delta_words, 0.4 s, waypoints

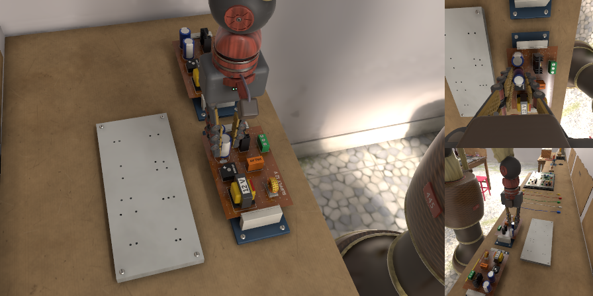R 42 582 452, -1 100 0, 97 1 26, 23. Camera 676, 5 80 60, 100 -7 0

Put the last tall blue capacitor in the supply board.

R down 4 away 1 cw 1 close 6
